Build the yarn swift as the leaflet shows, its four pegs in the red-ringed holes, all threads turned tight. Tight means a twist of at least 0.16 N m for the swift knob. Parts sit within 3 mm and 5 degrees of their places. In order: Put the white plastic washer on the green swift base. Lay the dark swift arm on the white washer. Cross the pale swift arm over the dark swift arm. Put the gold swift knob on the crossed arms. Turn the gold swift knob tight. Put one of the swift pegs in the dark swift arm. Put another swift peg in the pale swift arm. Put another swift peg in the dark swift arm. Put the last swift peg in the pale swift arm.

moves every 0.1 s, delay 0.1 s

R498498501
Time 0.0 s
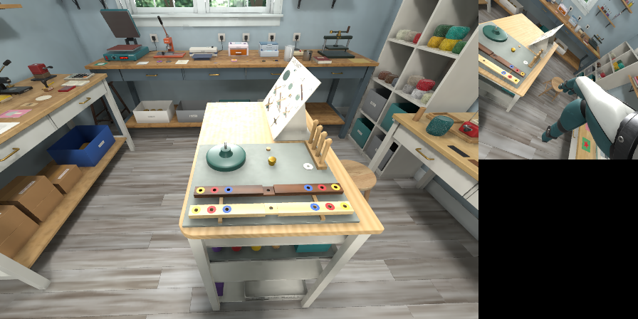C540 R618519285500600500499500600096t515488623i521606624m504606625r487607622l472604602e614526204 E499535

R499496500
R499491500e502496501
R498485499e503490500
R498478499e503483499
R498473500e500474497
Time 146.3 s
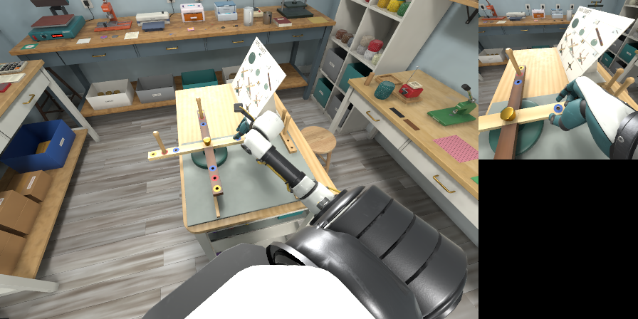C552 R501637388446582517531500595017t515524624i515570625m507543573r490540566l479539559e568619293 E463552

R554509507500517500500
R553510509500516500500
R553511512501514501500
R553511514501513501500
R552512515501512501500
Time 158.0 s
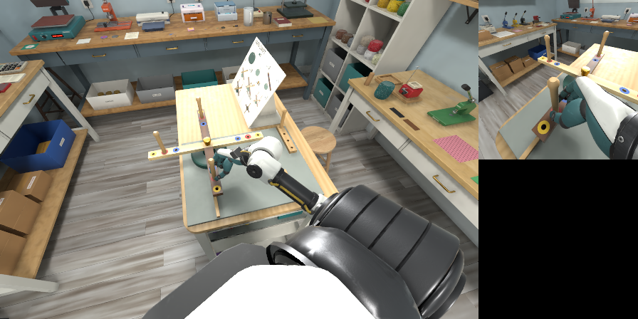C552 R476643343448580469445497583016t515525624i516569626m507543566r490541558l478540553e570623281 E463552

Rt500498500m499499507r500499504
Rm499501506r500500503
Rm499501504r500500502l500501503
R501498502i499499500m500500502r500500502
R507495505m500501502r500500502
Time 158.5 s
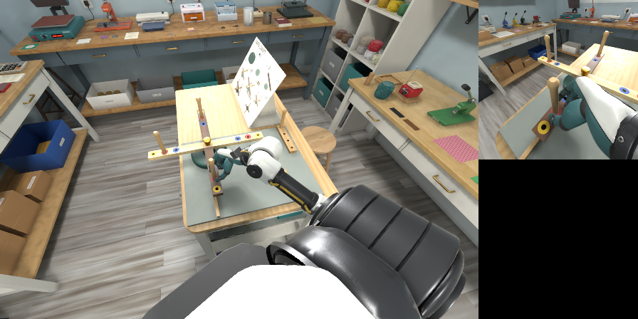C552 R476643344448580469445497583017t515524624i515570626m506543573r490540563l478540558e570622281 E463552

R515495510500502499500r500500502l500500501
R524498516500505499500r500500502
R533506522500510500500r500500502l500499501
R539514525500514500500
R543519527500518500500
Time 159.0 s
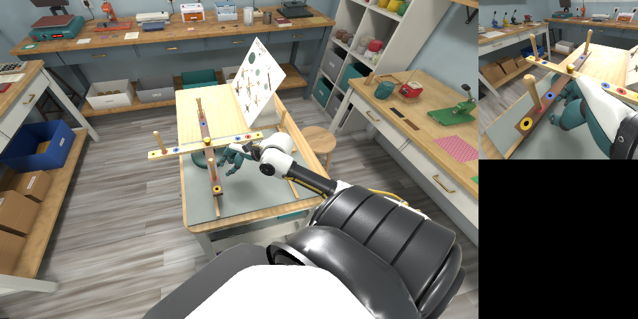C552 R491645353445580476458497591017t515524624i515569626m506544574r490540566l478539559e587606288 E463552

R543523528500520499500
R543523529500521499500
R542522530500521499500
R543518533500521499500
R543514535500522499500
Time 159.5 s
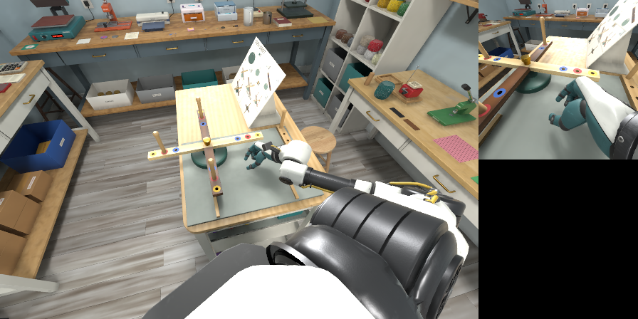C552 R510655367441580494487498599017t515524624i515569626m506544574r490540566l478539559e594598287 E463552

R543508537500522500500
R542503538500521500500
R541499540500521500500
R540496541500521500500
R540494541499521500500
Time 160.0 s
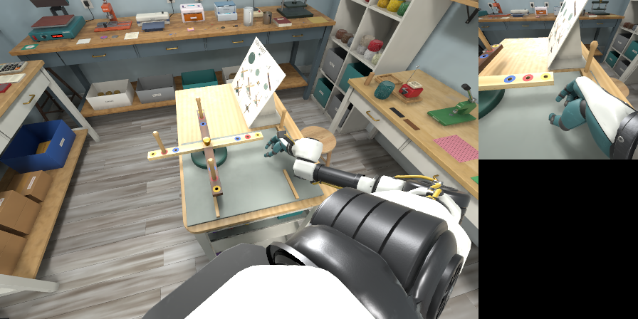C552 R531657387442580514522499597017t515524624i515569626m506544574r490540566l478539559e594595291 E463552

R540491542500520500500
R539490542500520501500
R538490541500520501500
R534490539500519501500
R528492535501516501500
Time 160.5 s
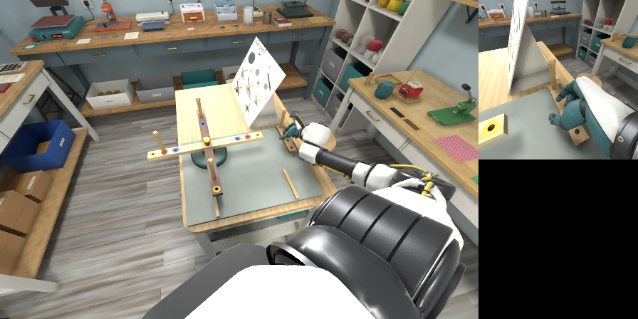C552 R551653408449580532552500585017t515524624i515569626m506544574r490540566l478539559e590596297 E463552

R519495529501513501500
R509500521501509500500
R502502513500505500500
R498502506
hold
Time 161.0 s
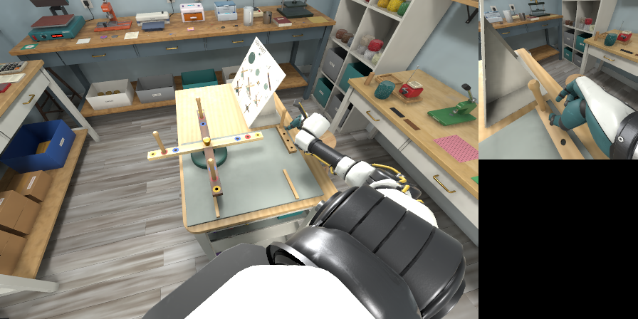C552 R556653418452579539563500577017t515524624i515569626m506544574r490540566l478539559e581603301 E463552

hold
hold
hold
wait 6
R497499501
R493501504
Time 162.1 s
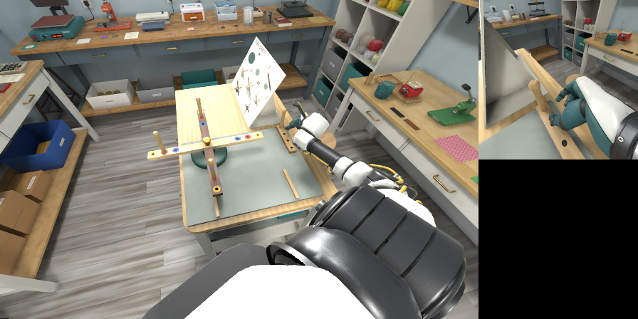C552 R556654418452579539563500577017t515524624i515569626m506544574r490540566l478539559e580604301 E463552

R488503508
R485505511
R486504510
R488502508
R493500504
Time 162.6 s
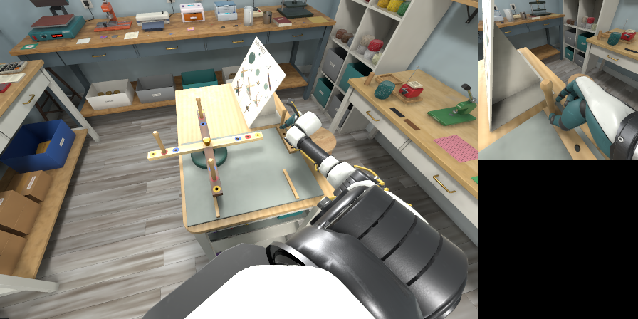C552 R551656423452579539563500577017t515524624i515569626m506544574r490540566l478539559e571609305 E463552

R496499501
hold
R499498499
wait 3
Rt500505500i500494500
hold
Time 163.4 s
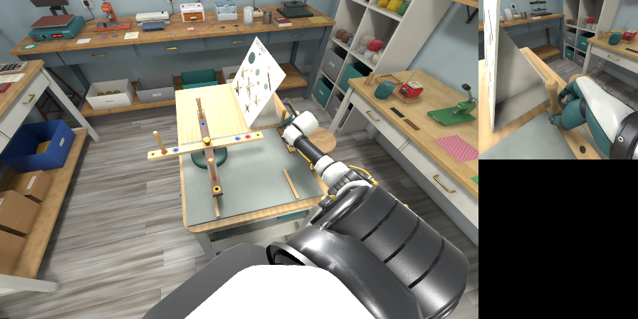C552 R550656424452579539563500577016t515525624i515569626m506544574r490540566l478539559e569610305 E463552

Rt500505500i501494500
Rt500505500i501493500
Rt500504500i501494500
Rt500504500i501494500
Rt500501499i500497499
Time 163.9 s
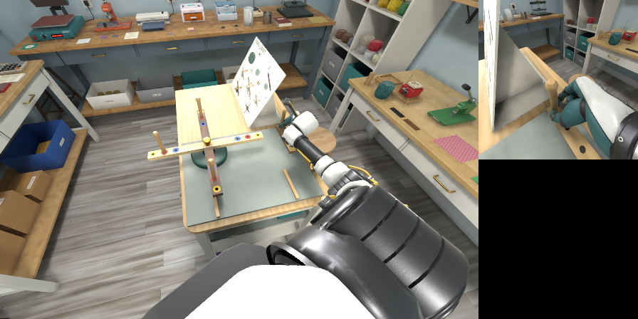C552 R550656424452579539563500577006t515531625i516560626m506544574r490540566l478539559e569610305 E463552

Rt500505498i500494498m500500499r500500499
Rt500510497i501490496m500500497r500500497l501501498
Rt501513497i502489496
R499495499t501512497m500500497r500500497l501501497
R499489499m500500497r500500497
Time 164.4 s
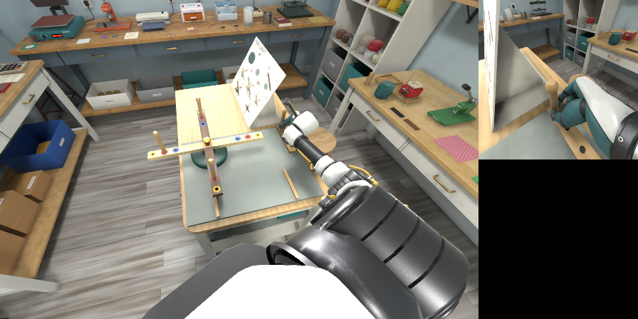C552 R550656424452579539563500577004t515532624i516558625m506544572r490540563l479540557e569610305 E463552

R497481497m500500497l500500498
R493474495m500500497r500500497l500500498
R484471488500501500500
R472472481m500500497r500501497l500501498
R462476474500501500500
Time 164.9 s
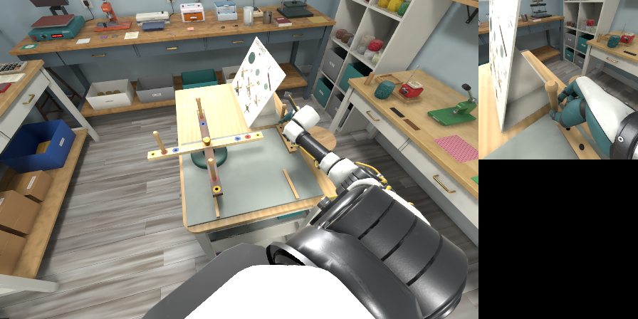C552 R546647421453579539564500577004t515532624i516558625m506544568r490540560l479540554e575606304 E463552

R456477471
R454478470500501500500m500500497r500501498l500501498
R454478470500501500500
R454480469
R455483468500501500500t502511497m500501498r499501499l500500499
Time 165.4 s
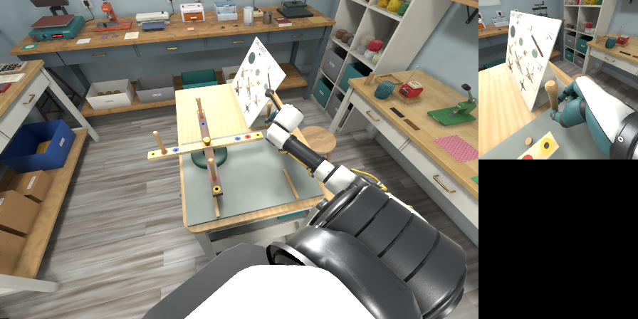C552 R525636407454579541566500575004t515532624i516558625m506545564r490542557l478542552e570614299 E463552

R459489469
R465497472
R475505480
R485512488
R494512495
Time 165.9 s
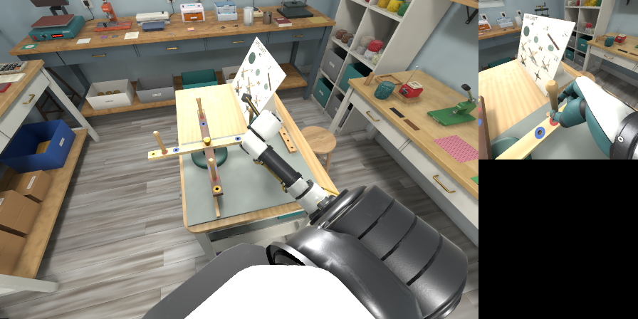C552 R509634395454579541566500575005t516532624i516558625m506546563r490542556l478542551e555625292 E463552

R498508498
hold
hold
hold
hold
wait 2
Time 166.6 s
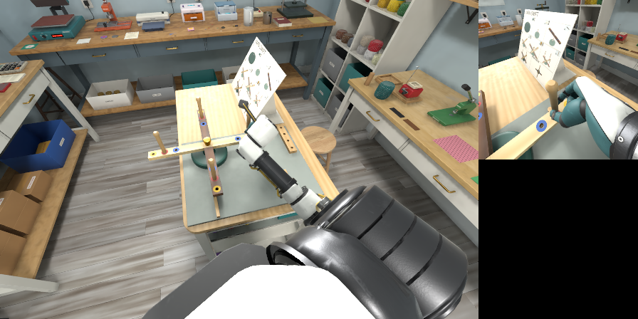C552 R508638394454579541566500575005t516532624i516558625m506546563r490542556l478542551e554626291 E463552

R500501500
R500505501
R499507501
R499508500
R499508499
R499508498
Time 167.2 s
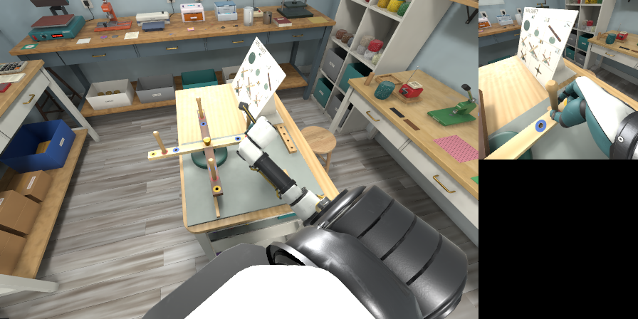C552 R508641395454579541566500575005t516532624i516558625m506546563r490542556l478542551e554627290 E463552

R499505499
hold
hold
hold
hold
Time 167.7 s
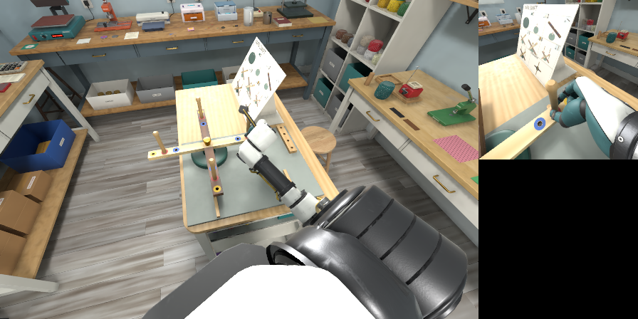C552 R508643395454579541566500575005t516532624i516558625m506546563r490542556l478542551e554627289 E463552

hold
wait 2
R499500499
R499501499
hold
hold
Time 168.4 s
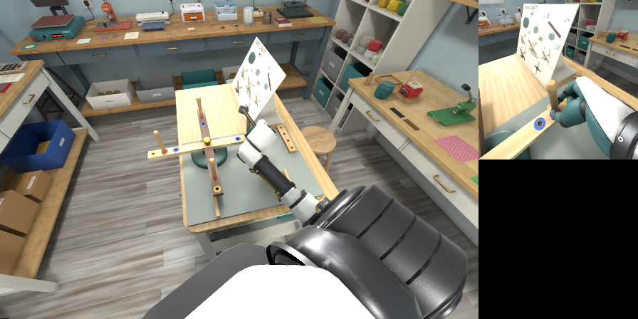C552 R508644395454579541566500575005t516532624i516558625m506546563r490542556l478542551e553627289 E463552

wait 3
Rt500506498i500495498
Rt499500500i500499500
Rt500498500i500502500
Rt500496500i500504500
Rt500490500i499511500m500500502r500499502l500499501
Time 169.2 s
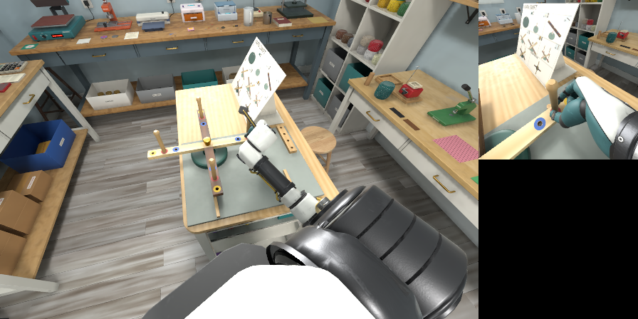C552 R508644395454579541566500575008t516530624i516560625m506546563r490542556l478542551e553627289 E463552

Ri499511500m500498506r501497503l500500503
Rt499495500i499508500m500499504r500499506l500499503
Ri500502500m500499507r500499504l501498506
Rt500501500m500501504r500500503
Rm500501504r500500502l501500503
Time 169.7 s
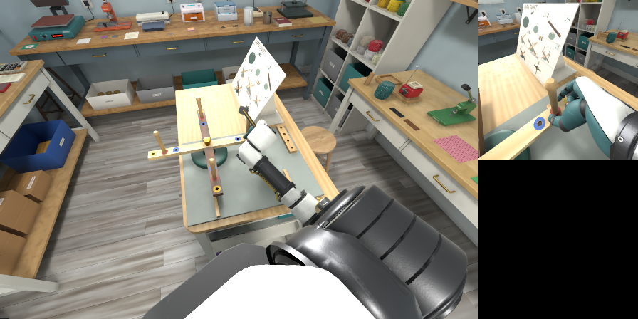C552 R508644395454579541566500575020t515522624i515570626m506544570r490540562l478539557e553627289 E463552

R502497497m500500502r500500502l500500502
R506493493m500500502r500500502
R511488486r500500502
R516483479m500500502r500500502l501500501
R517478475r500500502
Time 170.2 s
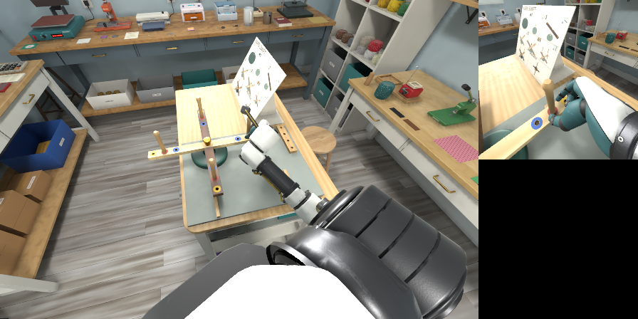C552 R511641391454579541566500575019t515523624i515570626m506544573r490540564l478539559e562625287 E463552

R517475473
R513476474m500499501
R509480479
R504486486
R501493493
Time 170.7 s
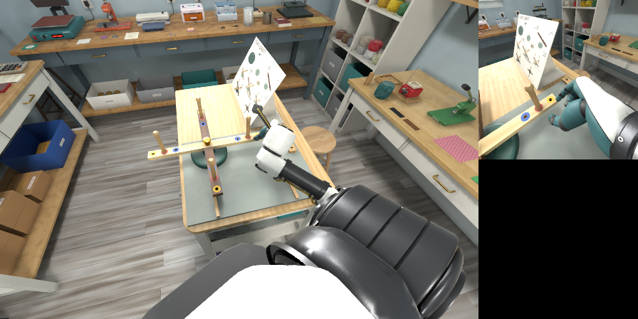C552 R518630380454579541566500575019t515523624i515570626m507543574r490540566l479540559e582611288 E463552

hold
hold
hold
R498499500
hold
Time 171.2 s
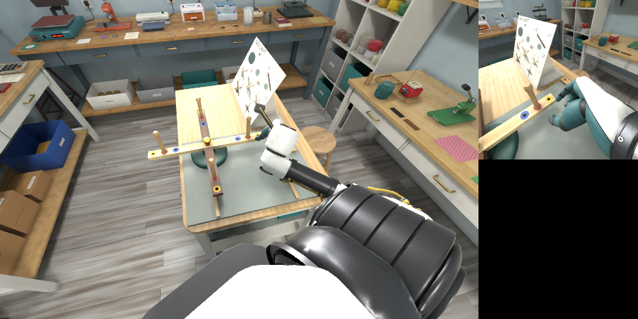C552 R519630379454579541566500575019t515523624i515570626m507543574r490540566l479540559e584609288 E463552

hold
hold
hold
hold
hold
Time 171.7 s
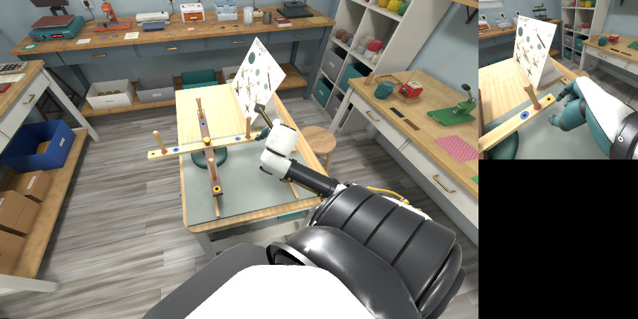C552 R519630379454579541566500575019t515523624i515570626m507543574r490540566l479540559e583609288 E463552

done
